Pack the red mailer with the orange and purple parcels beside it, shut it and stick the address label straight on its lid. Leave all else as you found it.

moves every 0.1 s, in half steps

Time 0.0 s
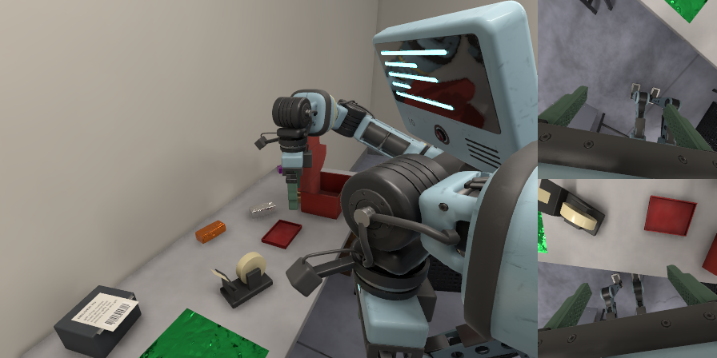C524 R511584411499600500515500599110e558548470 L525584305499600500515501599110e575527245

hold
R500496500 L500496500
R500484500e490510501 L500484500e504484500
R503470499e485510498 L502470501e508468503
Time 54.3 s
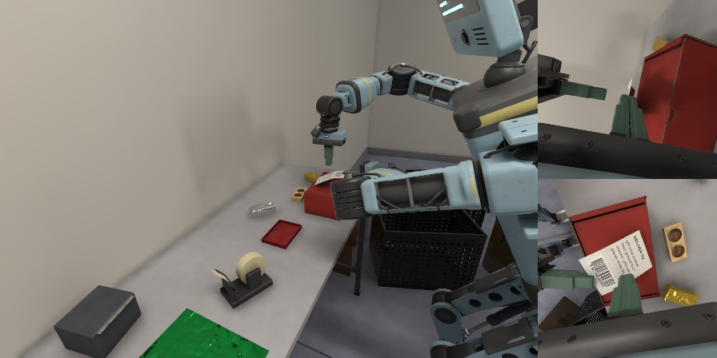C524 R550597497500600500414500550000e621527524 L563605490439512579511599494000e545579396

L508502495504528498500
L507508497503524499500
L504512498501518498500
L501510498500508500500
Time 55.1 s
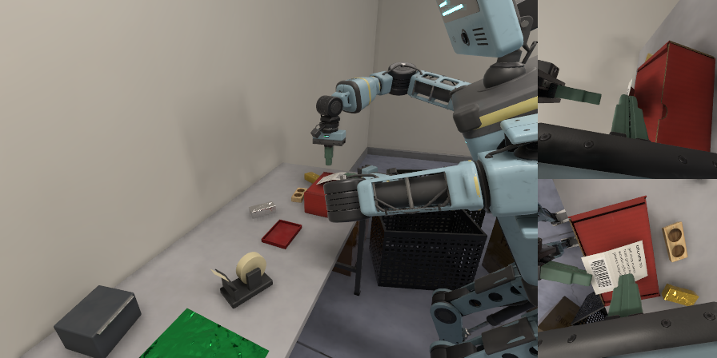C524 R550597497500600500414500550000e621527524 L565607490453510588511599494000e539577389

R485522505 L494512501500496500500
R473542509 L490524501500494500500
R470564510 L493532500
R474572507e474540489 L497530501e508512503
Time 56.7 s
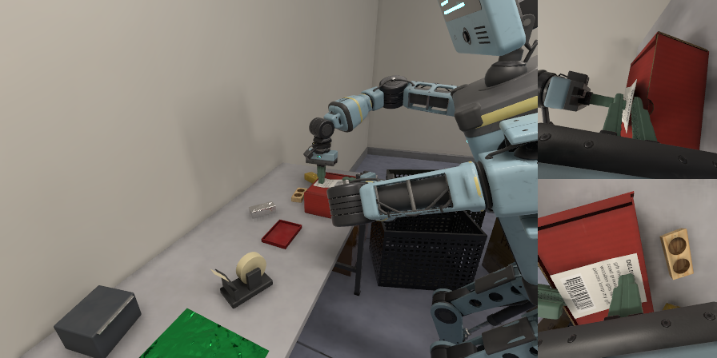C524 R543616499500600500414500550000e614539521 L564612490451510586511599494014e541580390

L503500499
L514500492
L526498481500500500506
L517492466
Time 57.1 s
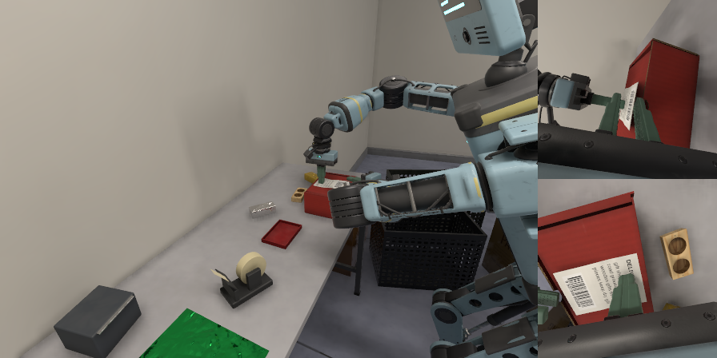C524 R543616499500600500414500550000e614539521 L568612487451510587511599494020e542581390

R501510498 L496484453500498500511e479490473
R505496496 L474476439e464476456
R514480492 L462470429500500500511e457470436
R530478481 L458466424e458466424
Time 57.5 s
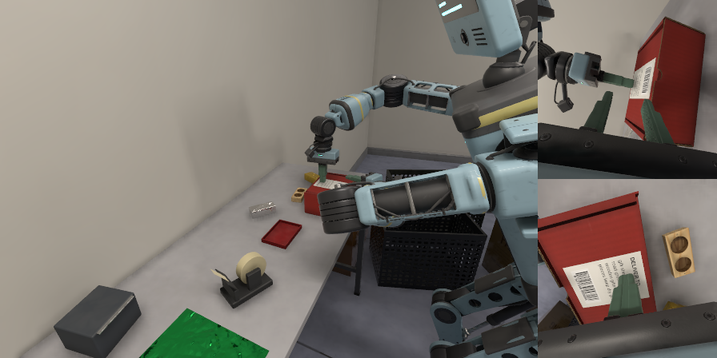C524 R545614498500600500414500550000e615537522 L562606472450510586511599494042e535577380

R542488474 L458466424500500500511e461462422
R535508482 L459470425e466464418
R517516492 L460470428500500500507e473464415
R505522496 L464474440e483468426
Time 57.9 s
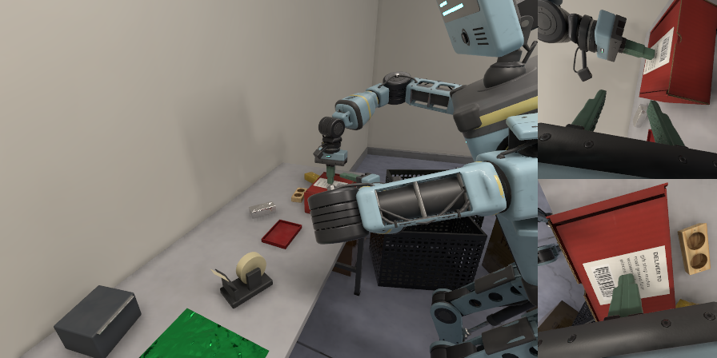C524 R552616495500600500414500550000e618535524 L553599456451511586511599494060e527569361

R501522498 L474480455e490476444
R500514500 L487490475
R502508501
R507494497
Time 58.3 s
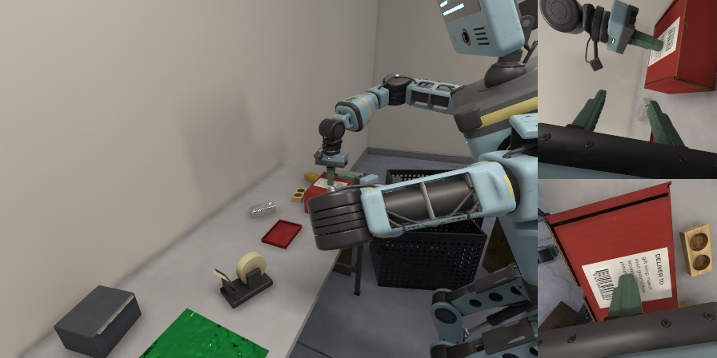C524 R552617494500600500414500550000e618536524 L551597451451511586511599494060e526565353

R514480492
R529478483
R542490474
R533506481e511492509 L500500500
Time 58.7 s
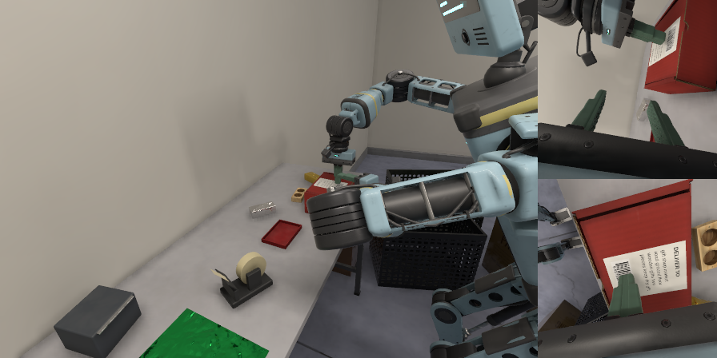C524 R559614490500600500414500550000e621534527 L551597452451510586511599494060e526565353

R517518492e502498501
R504522498
R501522498
R500514500
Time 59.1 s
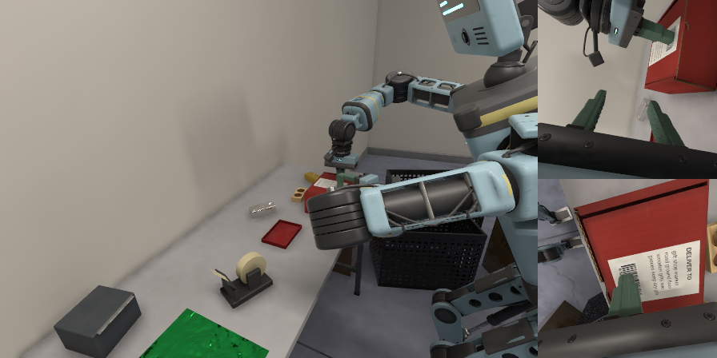C524 R560617490500600500414500550000e621534527 L551597452451510586511599494060e526565353

hold
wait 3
L497500501
L496500502
hold
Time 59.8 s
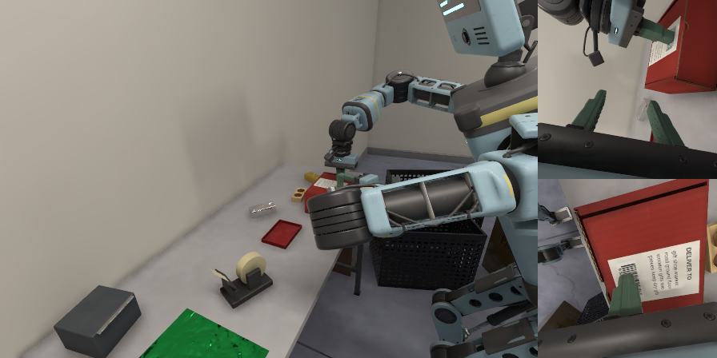C524 R560617490500600500414500550000e621535527 L550597452451511586511599494060e526565353

hold
hold
R500486500500500500510
R502462504500500500521
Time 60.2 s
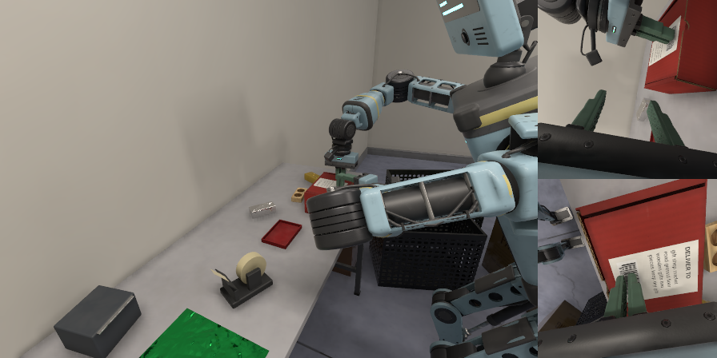C524 R560615490500600500414500550012e622534527 L550597452451511586511599494060e526565353

R512440519
R523432538500500500517e545464519
R533436553e560466525
R539444562499500497516
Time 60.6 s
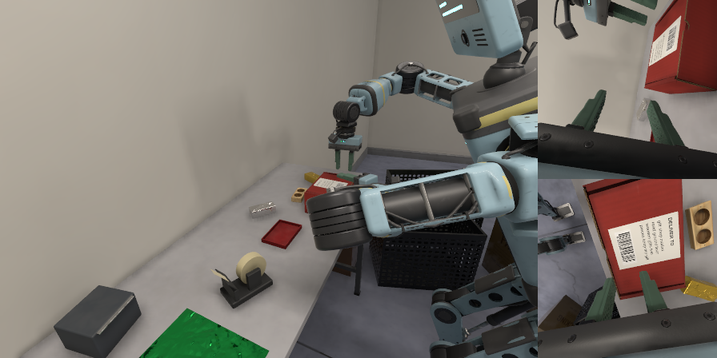C524 R566601499499600500414499550042e631528531 L550597452451510586511599494060e526565353

R540448565
R540454560500500500510
R532458551
R523470538e537490509
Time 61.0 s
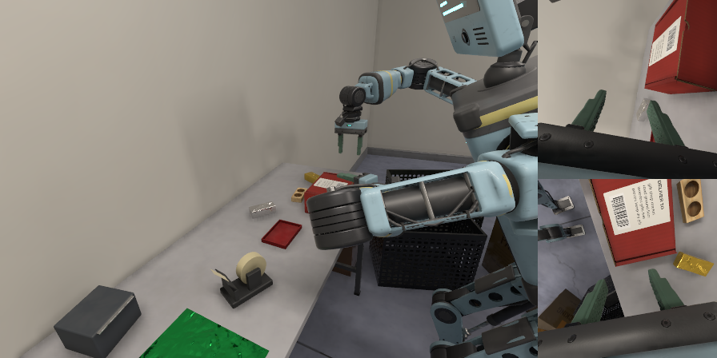C524 R574591511499600500414500550060e645525536 L550597452451511586511599494060e526565353

R512484522
hold
hold
hold
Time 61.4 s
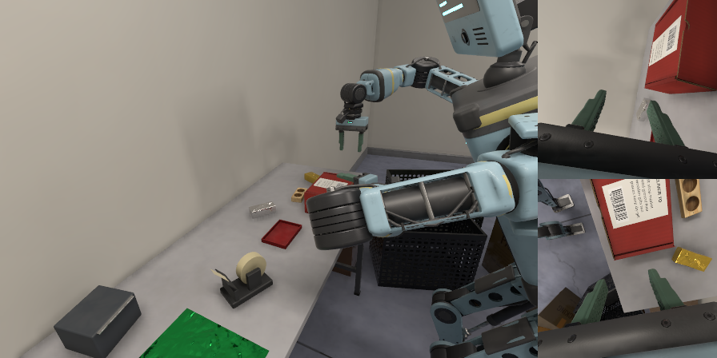C524 R575590513500600500414500550060e647524537 L550597452451511586511599494060e526565353

hold
hold
hold
hold
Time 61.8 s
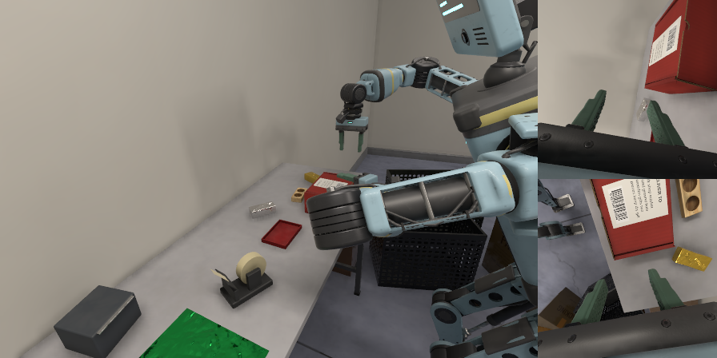C524 R575590513500600500414500551060e647524537 L550597452451511586511599494060e526565353

hold
hold
hold
hold
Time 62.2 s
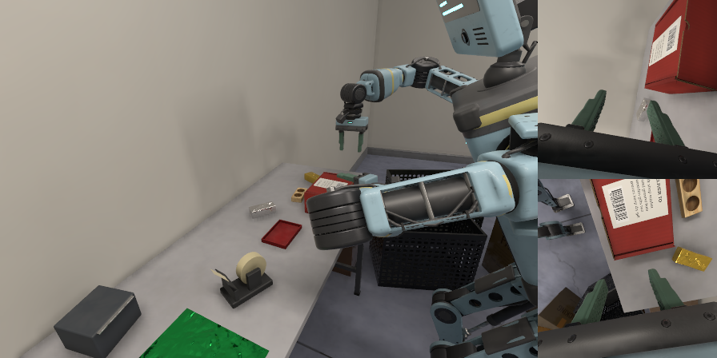C524 R575590513500600500414500551060e647524537 L550597452451511586511599494060e526565353

done
